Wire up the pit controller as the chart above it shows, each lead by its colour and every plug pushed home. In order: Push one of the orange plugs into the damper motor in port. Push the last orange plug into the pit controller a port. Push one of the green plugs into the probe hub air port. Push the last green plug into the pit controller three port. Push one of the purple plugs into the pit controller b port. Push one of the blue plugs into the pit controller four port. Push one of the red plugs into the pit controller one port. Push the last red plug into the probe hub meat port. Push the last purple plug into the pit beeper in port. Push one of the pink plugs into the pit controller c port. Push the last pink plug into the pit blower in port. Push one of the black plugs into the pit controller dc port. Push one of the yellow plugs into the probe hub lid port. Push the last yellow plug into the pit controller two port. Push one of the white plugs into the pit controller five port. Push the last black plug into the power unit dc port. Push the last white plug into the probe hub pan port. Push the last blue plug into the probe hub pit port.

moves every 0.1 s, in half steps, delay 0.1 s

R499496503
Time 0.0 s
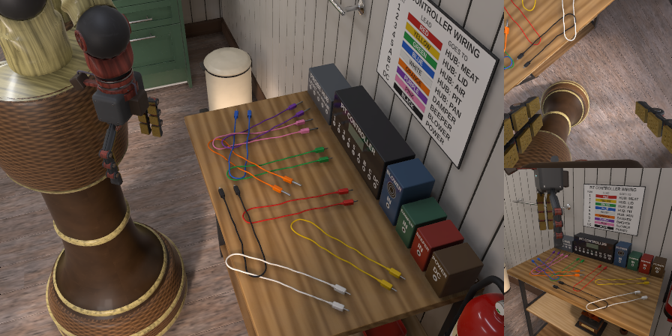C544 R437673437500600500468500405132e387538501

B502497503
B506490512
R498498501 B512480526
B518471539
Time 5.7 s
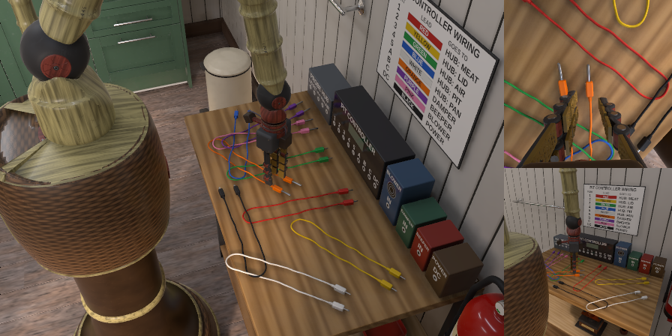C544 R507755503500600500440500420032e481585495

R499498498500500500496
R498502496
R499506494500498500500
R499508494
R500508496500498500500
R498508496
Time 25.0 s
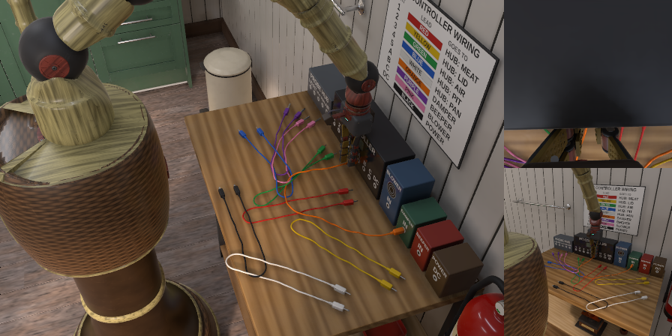C544 R562754517500600500531500405011e496605498

R525496506
R499496498501500497500
hold
hold
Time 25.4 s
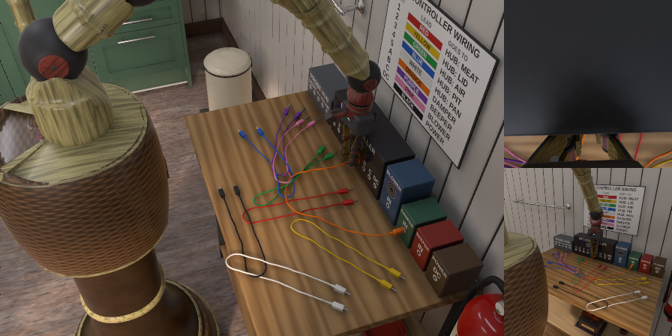C544 R562754517500600500531500405011e497606498

hold
hold
hold
R498496496502500495500
R496496495
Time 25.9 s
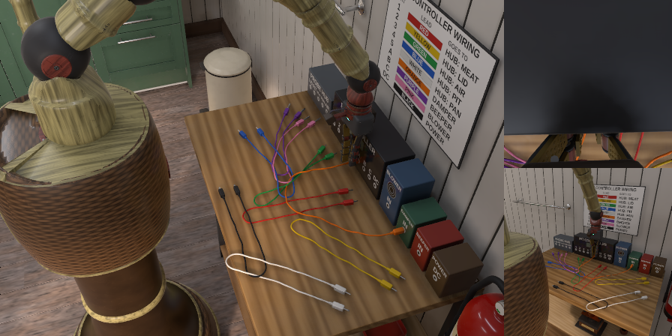C544 R562754517500600500531500405011e496605498

R494496496
hold
hold
R494496496500502500514
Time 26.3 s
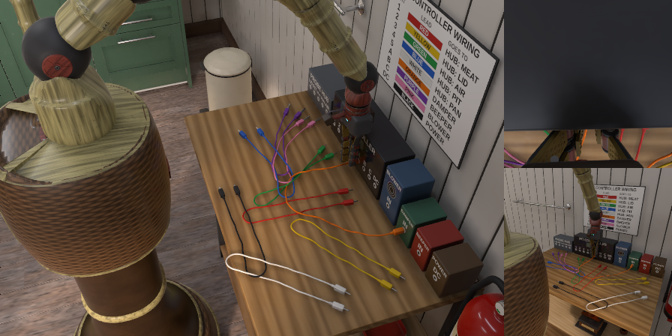C544 R562754517502600501531500405011e496603498

R494496496500502500510
hold
hold
R496496495
hold
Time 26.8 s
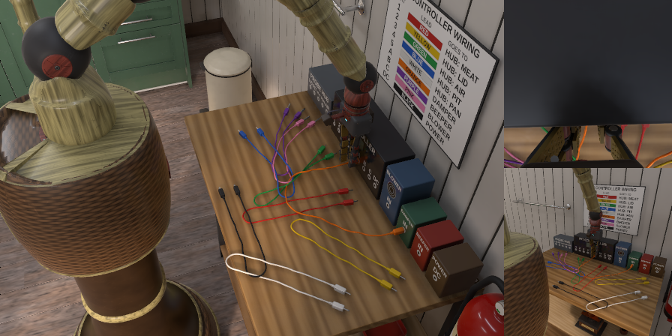C544 R561754516502600500530500405021e495603498

R496488497
R488470497
R472454511500496500496
R451448537500490500500
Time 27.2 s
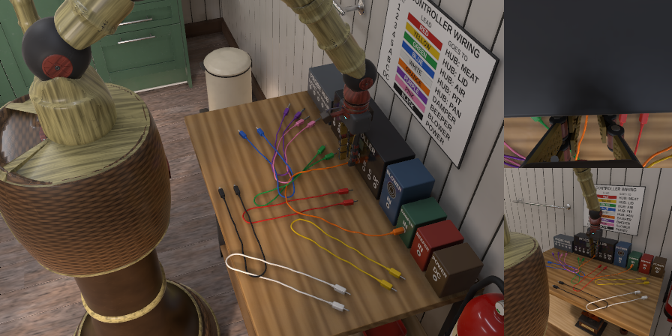C544 R561751516502600501530500405020e495601498

R438462560498472501500
R440478570499448503500
R447500570499432503500
R456516561499432503500
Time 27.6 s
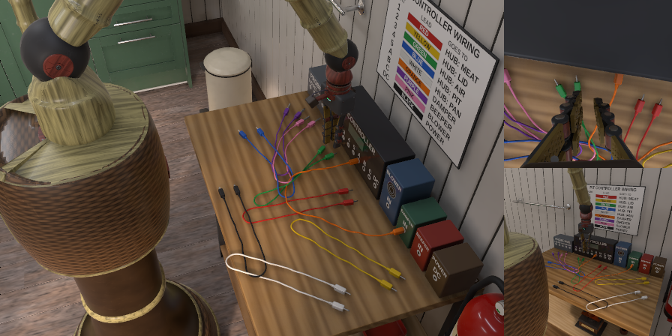C544 R549744528502600500553499415017e488592504

R464530546499444503500
R475542527499462503500
R486544513501480502500
R493536503
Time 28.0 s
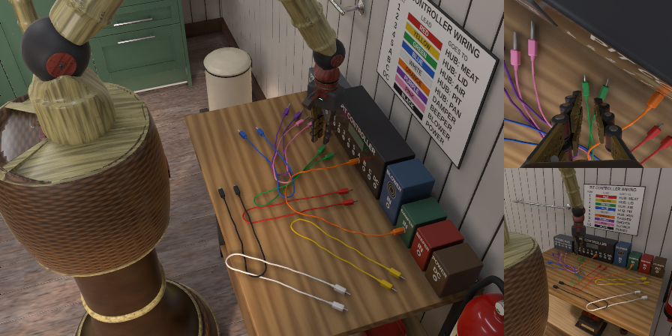C544 R543752537500600499579499438017e487596511

R500518500502498499500
hold
R498498496
hold
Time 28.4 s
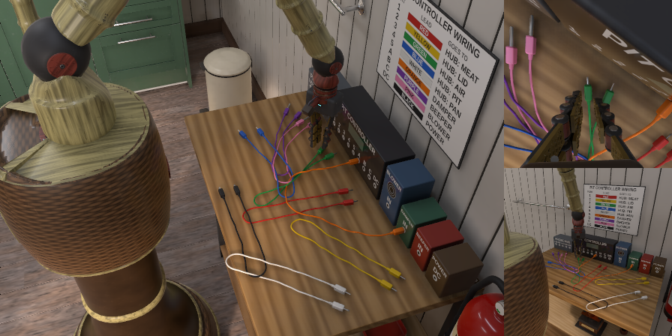C544 R543756537500600500580500440017e488600512

hold
hold
R499500498
R496506497
R496510497
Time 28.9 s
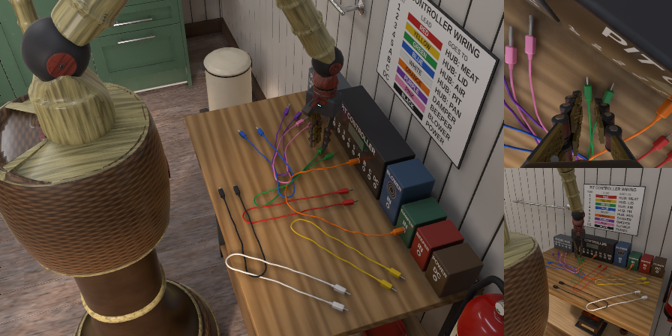C544 R543756537500600500580500440017e488600512

R496510497
R498508496500498500500
R498508496
R498508496
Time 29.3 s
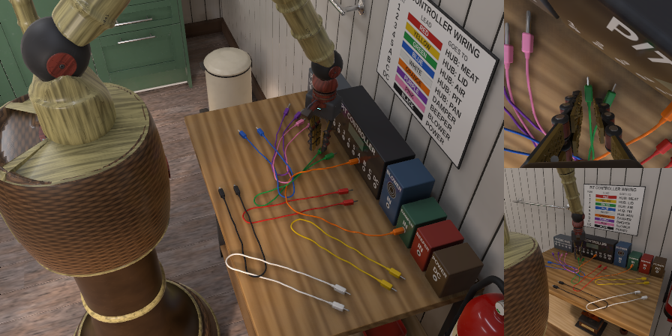C544 R542759537500600499580500441017e489602512

R499508498
R499508498
R499508498
R497508499
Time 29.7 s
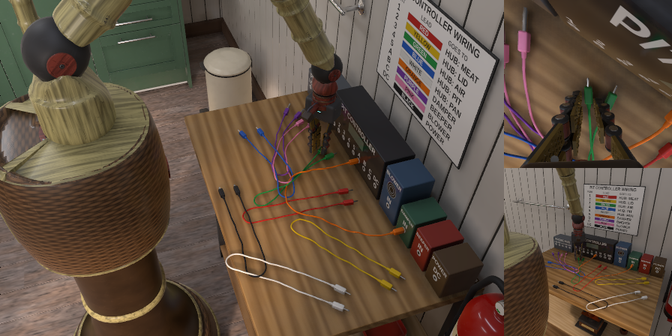C544 R542761537500600499580500441017e489604513

hold
hold
R498496496502500499482
R498496496
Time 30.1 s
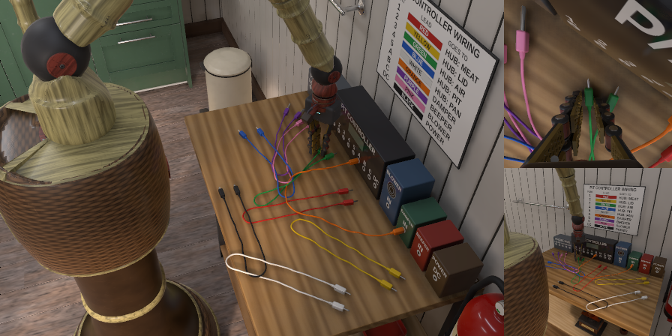C544 R542763537500600500580500441017e489606513

hold
hold
hold
hold
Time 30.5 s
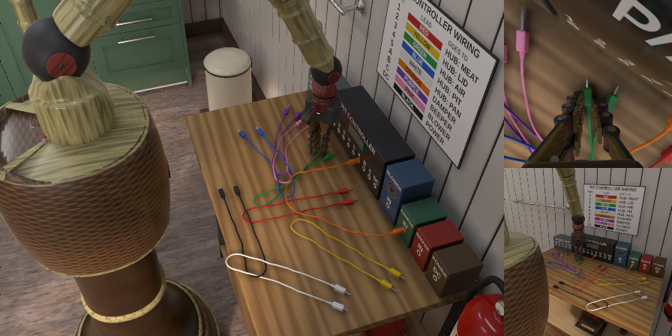C544 R542763537500600500580500441012e489605513

hold
hold
hold
hold
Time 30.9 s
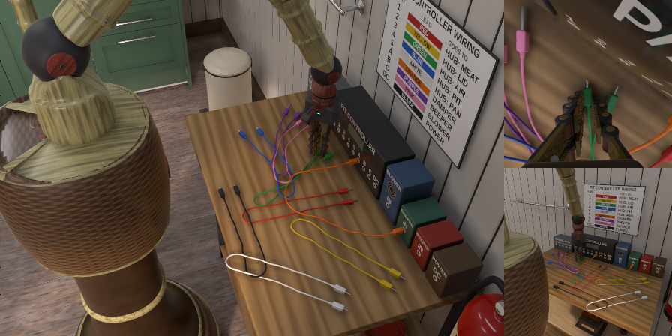C544 R542763537500600500580500441011e489605513

hold
hold
hold
R497496499
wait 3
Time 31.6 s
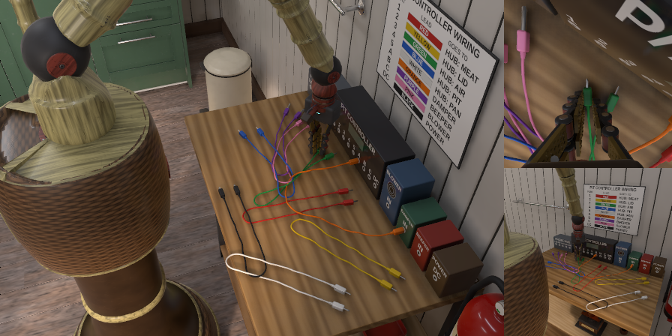C544 R542763537500600500580500441011e489605513

R498478496
R497456499500502500500
R495428509500512500500
R484418523500524500500
R472424553500542500500
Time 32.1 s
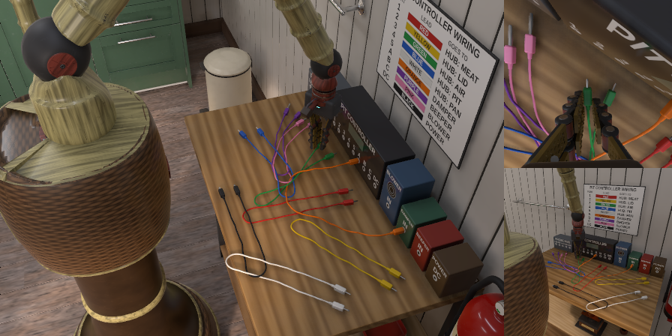C544 R542756538500600500579500438011e487599512

R456446580500556500500
R452474600500564500500
R456496603502562499500
R480516594502548499500
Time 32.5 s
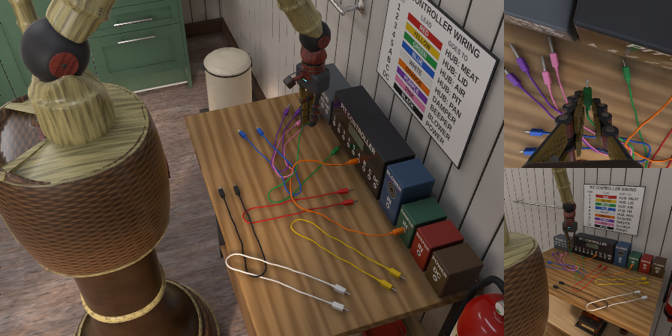C544 R534745552501600500553499415011e480591520

R503528576504532498500
R525534548503516501500
R534532526
R531524510502502499500
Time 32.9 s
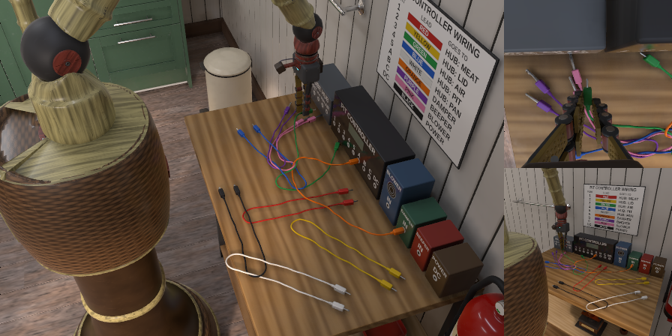C544 R534750569501600499530499405011e479599529

R520514504
R509502500
R502498499
hold
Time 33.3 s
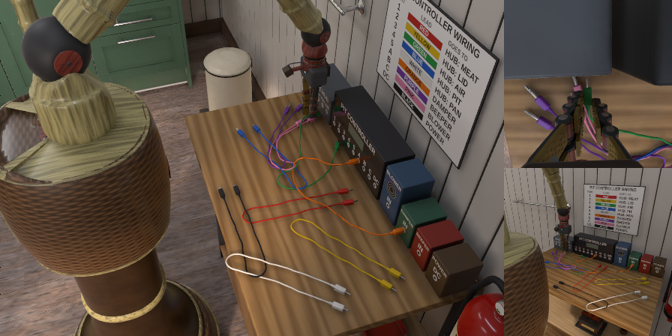C544 R539754570501600500529500404011e481605530

hold
hold
R501496497
R504494500
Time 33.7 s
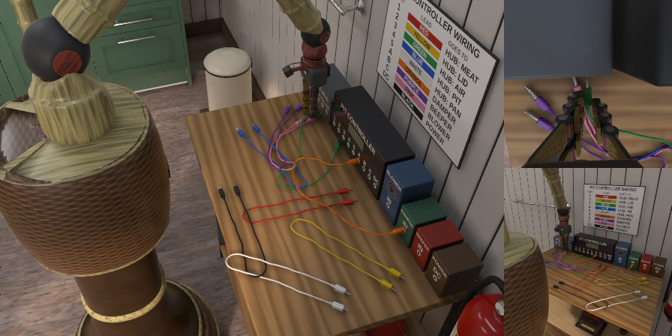C544 R539754570502600500529500404011e481605530

R509492500501498502500
R510492502
R510494502
R510496502
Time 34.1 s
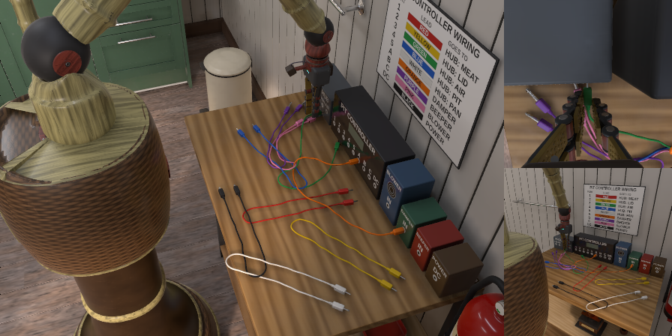C544 R541754571501600500530500405011e482606530

R510496502
R512496501500500500500
R512494503
R514494502
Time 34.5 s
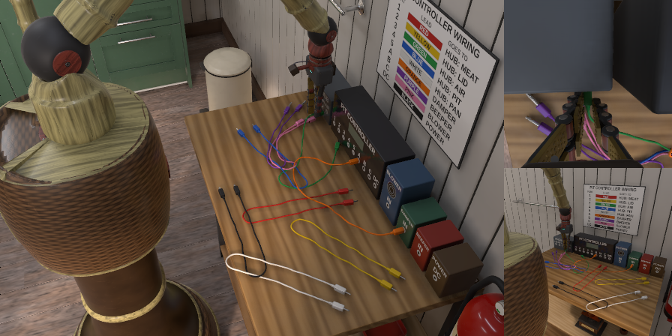C544 R543754572500600500530500405011e483608530

R514494502
R514494502
R517494503
R520494506
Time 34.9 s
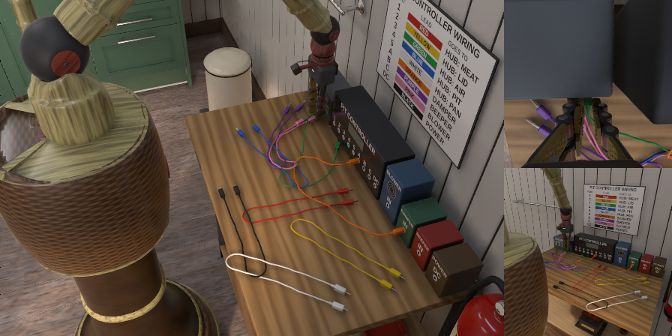C544 R544754572499600499530500405011e484609530

R525494506
R522494505
R499496498500500500500
R499494498501500497500
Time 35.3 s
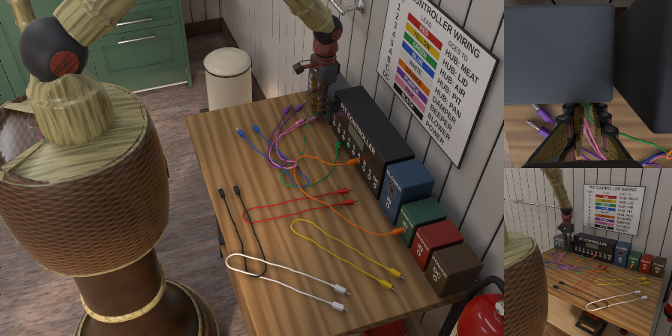C544 R545754572498600499531500405011e485611530

hold
hold
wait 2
R501494497501502497500
R498494496503502496500
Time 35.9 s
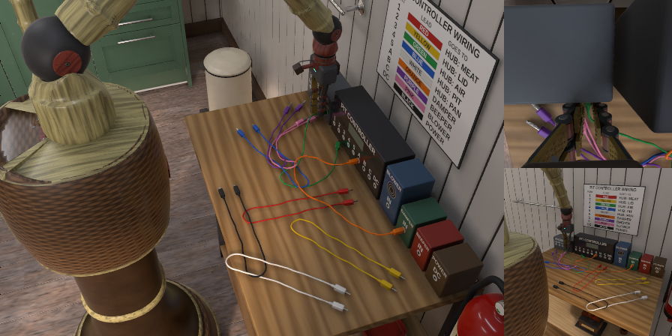C544 R545754572499600499531500405011e484610530

R496494495
R494492496
hold
hold
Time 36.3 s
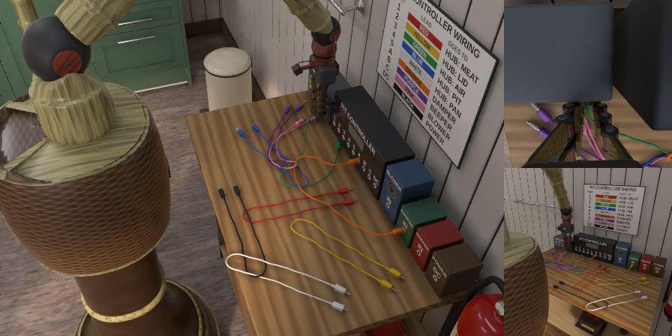C544 R545754572500600500530500405011e484609530

R496494497
hold
hold
hold
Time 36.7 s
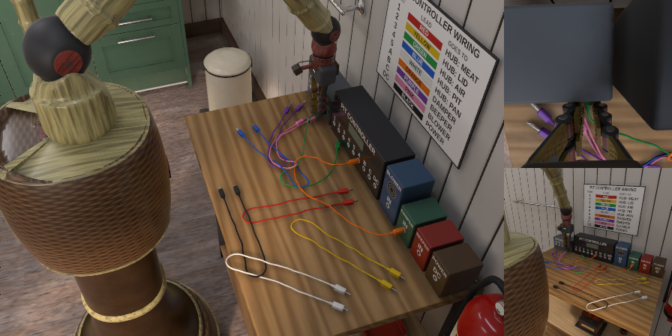C544 R545754572500600500530500405011e484609530

R496494497500500500514
R496494497500500500510
hold
hold
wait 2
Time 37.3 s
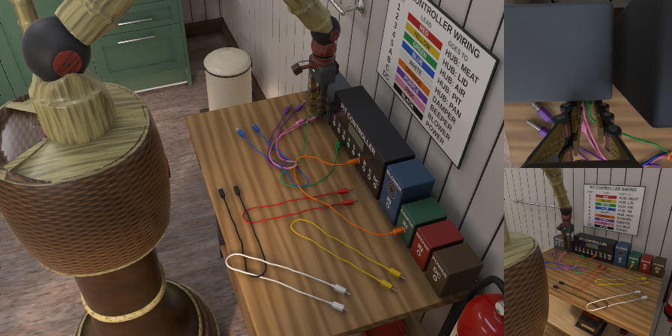C544 R545754572500600500530500405020e484609530

R496490495
R489468490
R489450472500494500500
R499446436497482499500
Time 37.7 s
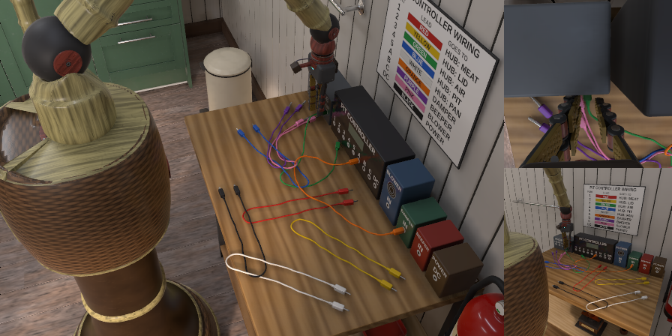C544 R543751572500600500530500405021e483607530

R510460409492466497500
R521476408488442494500
R520492422486426493500
R521502432487416491500
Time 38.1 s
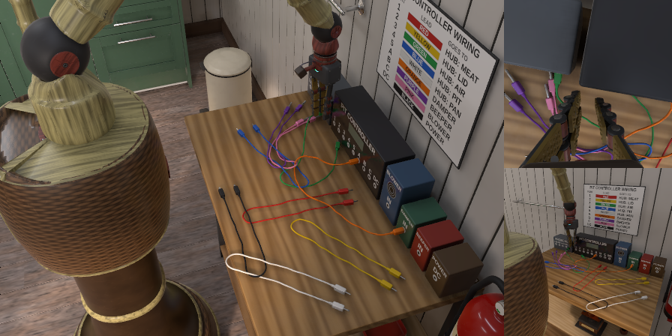C544 R546744555504600496557494418021e483597523

R521506437488418488500
R519512438490422487500
R516522444491430486500
R513538456495446489500
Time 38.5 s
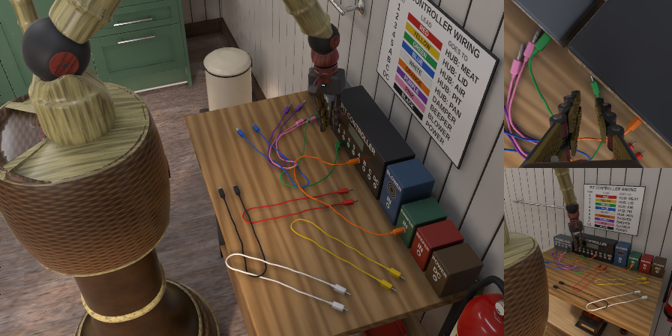C544 R550746543515599494590484460021e483594518

R507548472498466492500
R503542488500484496500
R500526496
R496510497
